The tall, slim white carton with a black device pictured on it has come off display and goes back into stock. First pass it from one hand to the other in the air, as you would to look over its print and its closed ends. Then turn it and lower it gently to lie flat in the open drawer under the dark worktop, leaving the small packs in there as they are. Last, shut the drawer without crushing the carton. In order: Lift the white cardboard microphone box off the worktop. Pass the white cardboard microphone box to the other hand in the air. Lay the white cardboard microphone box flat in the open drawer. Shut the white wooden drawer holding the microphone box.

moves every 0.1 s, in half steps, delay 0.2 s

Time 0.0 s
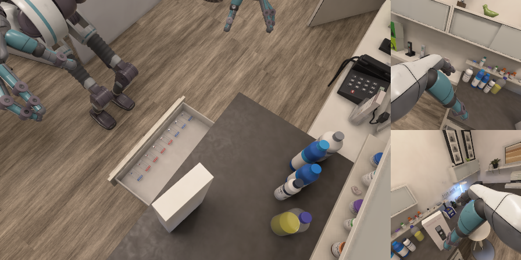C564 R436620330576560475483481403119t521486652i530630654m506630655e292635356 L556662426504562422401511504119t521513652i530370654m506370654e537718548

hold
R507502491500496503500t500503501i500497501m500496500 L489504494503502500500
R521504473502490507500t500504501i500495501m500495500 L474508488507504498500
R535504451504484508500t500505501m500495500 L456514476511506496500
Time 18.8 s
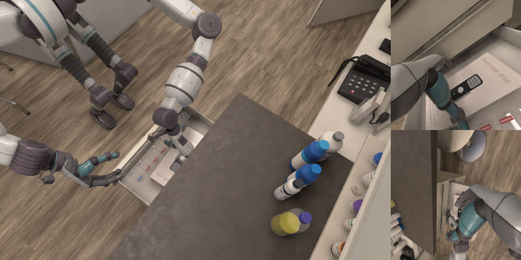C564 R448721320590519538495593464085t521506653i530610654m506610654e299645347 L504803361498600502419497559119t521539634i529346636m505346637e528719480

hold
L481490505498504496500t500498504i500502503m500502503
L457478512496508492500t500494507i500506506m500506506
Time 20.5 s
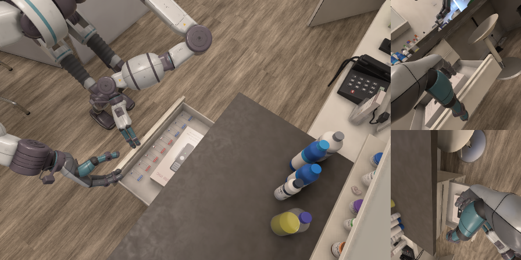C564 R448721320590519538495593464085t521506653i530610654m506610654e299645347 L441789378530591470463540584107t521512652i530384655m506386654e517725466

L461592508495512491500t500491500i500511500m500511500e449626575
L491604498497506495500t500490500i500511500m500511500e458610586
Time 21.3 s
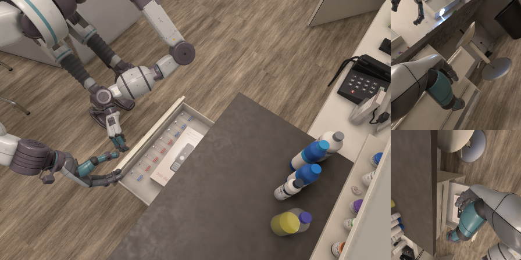C564 R448721320590519538495593464085t521506653i530610654m506610654e299645347 L430820378536585461479548585055t521487654i530411655m506412655e501761483

L558500462t500498499i500502499e522476497
L567500453t501492498i500506498m499501499e522474497
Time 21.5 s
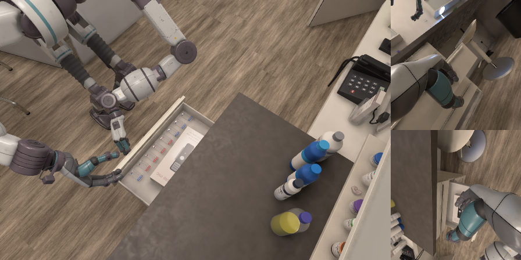C564 R448721320590519538495593464085t521506653i530610654m506610654e299645347 L436822374535585461479548585047t521480654i530413655m506414654e503759483

L577500446t501485497i500510498m499503499e524470496
L586500442t501483497i500510498m500503499e526468493
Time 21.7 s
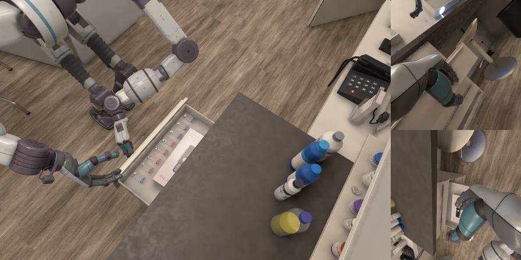C564 R448721320590519538495593464085t521506653i530610654m506610654e299645347 L441821370536584460480549585040t521475654i530414655m507416654e505757483

L591502439t501489498i500506499e525468491
L592502437t499507502i500491502m499493502e520468490
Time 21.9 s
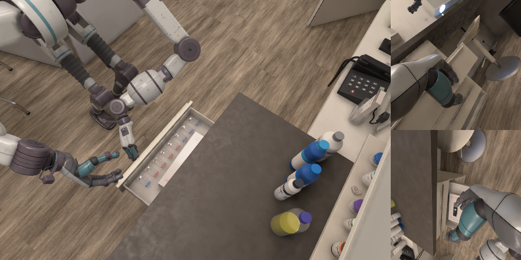C564 R448721320590519538495593464085t521506653i530610654m506610654e299645347 L448821365536584460480549585031t522470652i530419653m506418653e508754482

L591502439m499491502e517470488
L591502439m498491502e515472487
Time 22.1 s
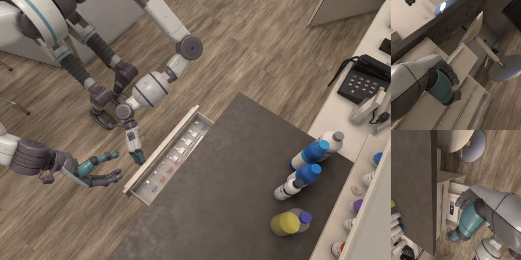C564 R448721320590519538495593464085t521506653i530610654m506610654e299645347 L457821359536584460480549585018t522460650i530424652m507420653e510750481

L589500438m499492501e512472484
L589498438m499494501e509472479
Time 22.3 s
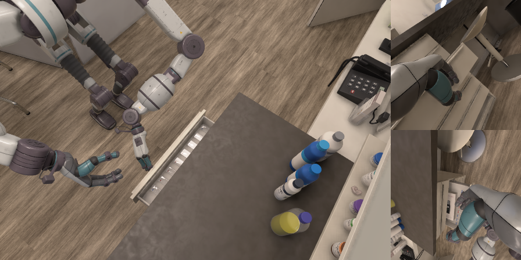C564 R448721320590519538495593464085t521506653i530610654m506610654e299645347 L466822352536584460480549585030t522467652i530416654m506416654e512747480

L589498438e504474478
L589496438e503476477
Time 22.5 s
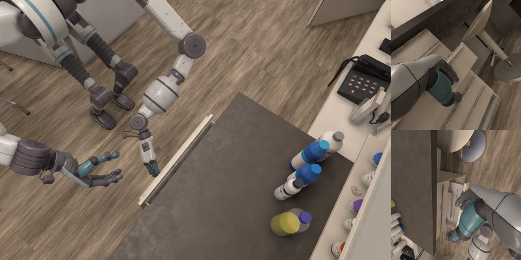C564 R448721320590519538495593464085t521506653i530610654m506610654e299645347 L474822346536584460480549585036t521470653i530414655m506414655e513745478

L584496441m499495500e500478474
L573496448500498503500e498482476
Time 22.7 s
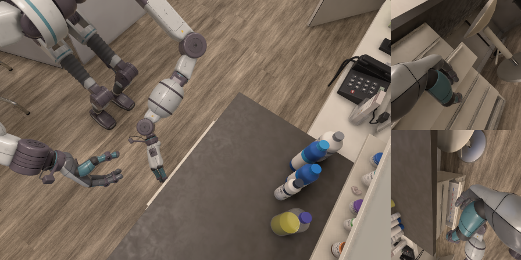C564 R448721320590519538495593464085t521506653i530610654m506610654e299645347 L483822340536584460480549585037t521470653i530414655m506413655e513742476

L559496460m499496500e496486479
L545496472
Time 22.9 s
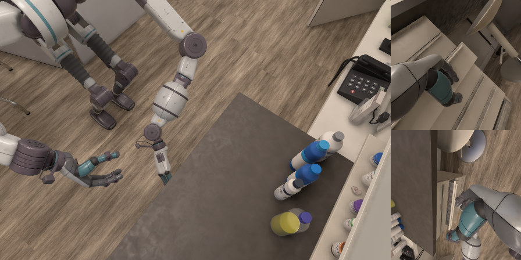C564 R448721320590519538495593464085t521506653i530610654m506610654e299645347 L492822333536585460479549585037t521470653i530414655m506413655e513740473

L536496477
L533496477
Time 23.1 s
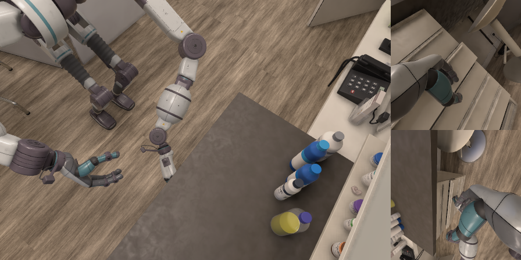C564 R448721320590519538495593464085t521506653i530610654m506610654e299645347 L498822329535585460479548585037t521470653i530414655m506413654e512739471

L532496479
L531498483e498490486
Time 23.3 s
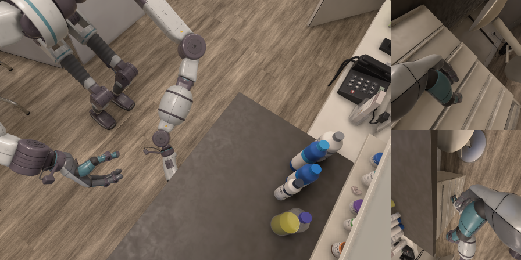C564 R448721320590519538495593464085t521506653i530610654m506610654e299645347 L501822327535585460479548585037t521471653i530414655m506413654e512738469

L531500483
Lm498488502
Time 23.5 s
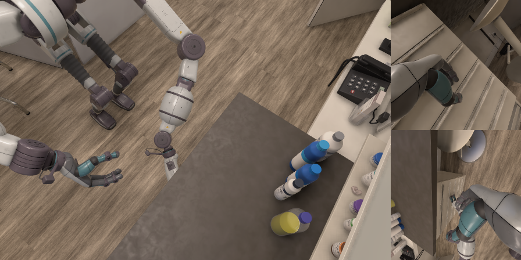C564 R448721320590519538495593464085t521506653i530610654m506610654e299645347 L502822325536584459480549585035t521471653i530414655m506417654e511739469

Lm497485502
Lm497484502
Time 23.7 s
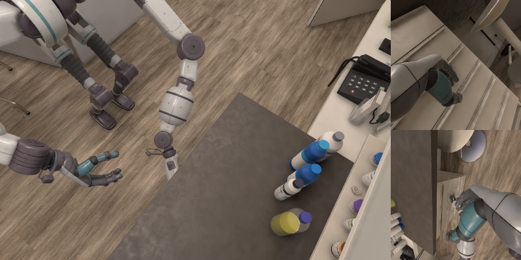C564 R447721320590519538495593464085t521506653i530610654m506610654e299645347 L503821325537583457481551584033t521471653i530414655m507421653e511739469

L525500491t500501500m497482502
L512500501t500504500i500496500m497477502
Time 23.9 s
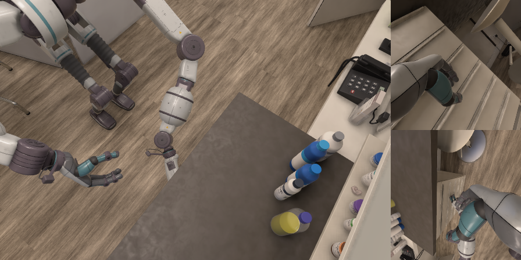C564 R448721320590519538495593464085t521506653i530610654m506610654e299645347 L503822325537582457481552583033t521471653i530414655m507421653e511740469

L492498514t500508500i500492500m497474501
L464488530t500510500i500490500m496472499e515486509
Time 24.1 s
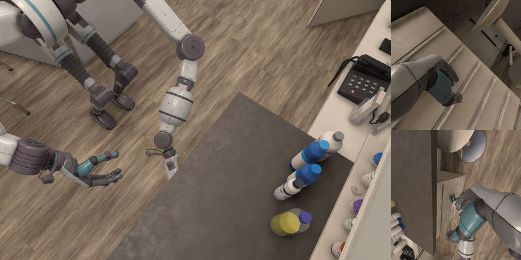C564 R447721320590519538495593464085t521506653i530610654m506610654e299645347 L503822325537582457482552583034t521471653i530414655m506419653e511740469

L440482544t500511500i500489500m497475498e519490518
L427476555t500511500i500489500m501494499e520494523
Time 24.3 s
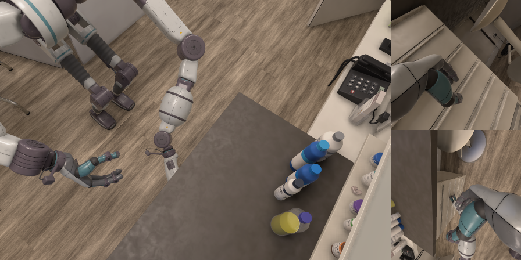C564 R448721319590519538495593464085t521506653i530610654m506610654e299645347 L502822326537583458480551584046t521474653i530410655m505405655e511740470

L425468553t501512500i500489500m503502501e517496524
L431460550t501510500i500491500e515494519
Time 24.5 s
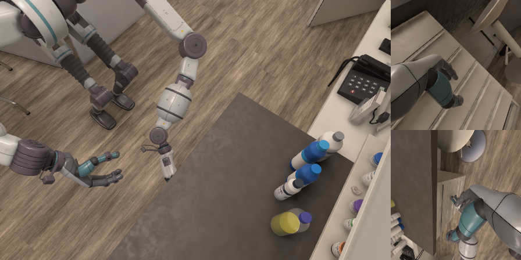C564 R448721320590519538495593464085t521506653i530610654m506610654e299645347 L495820331536584459479550584064t521480653i530403655m503388654e513739472

L439462546i500494500e513494515
L452468536t500503500e508496509
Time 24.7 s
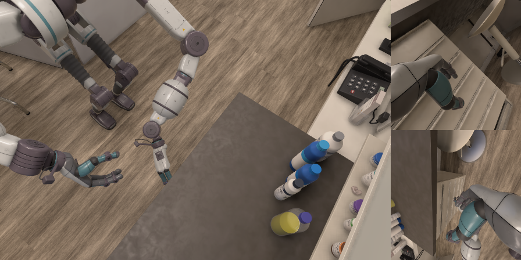C564 R448721320590519538495593464085t521506653i530610654m506610654e299645347 L487816337535584460479549584075t521487653i530396655m504387654e515738475

L466480524m500501500e503496505
L483490512e502498501
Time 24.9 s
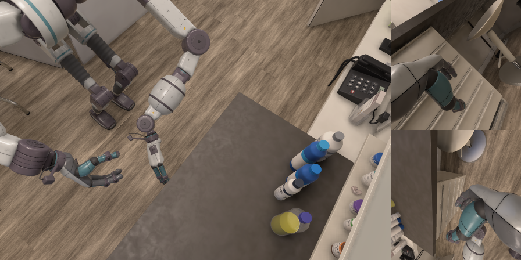C564 R448721320590519538495593464085t521506653i530610654m506610654e299646347 L480812342535585460478549585082t522493653i530392655m506390655e517738477

hold
hold
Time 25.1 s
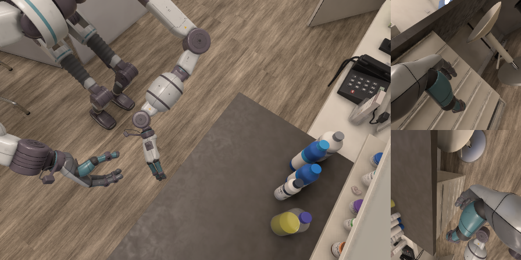C564 R448721320590519538495593464085t521506653i530610654m506610654e299645347 L476809345535585460478549585083t522494653i530391655m506390655e517737478

L500500500
hold
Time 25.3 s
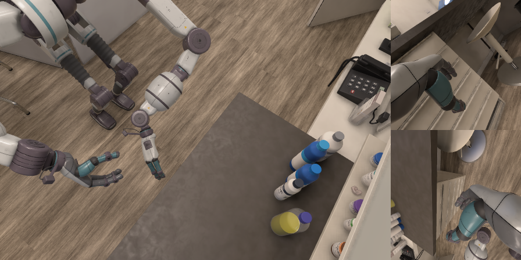C564 R448721320590519538495593464085t521506653i530610654m506610654e299645347 L476809345535585460478548585083t521494653i530391655m506390655e517737478

hold
hold
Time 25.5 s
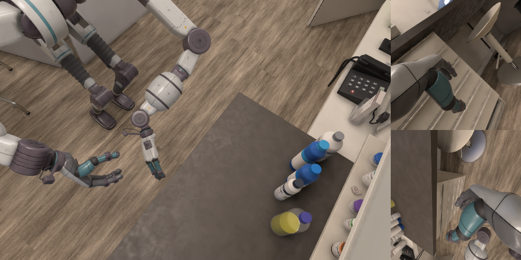C564 R448721320590519538495593464085t521506653i530610654m506610654e299645347 L476809345535585461478548585083t521494653i530391655m506390655e517737478

hold
hold
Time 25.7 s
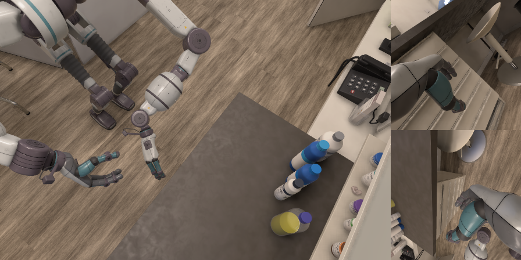C564 R448721320590519538495593464085t521506653i530610654m506610654e299645347 L476809345535585461478548585083t521494653i530391655m506390655e517737478

hold
hold
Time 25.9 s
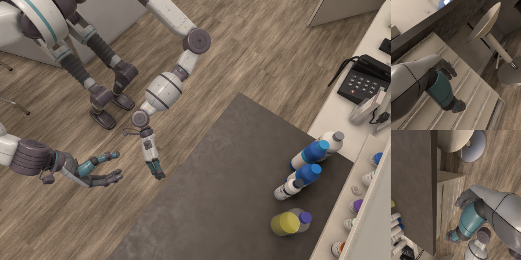C564 R448721320590519538495593464085t521506653i530610654m506610654e299645347 L476809345535585461478548585083t521494653i530391655m506390655e517737478

done
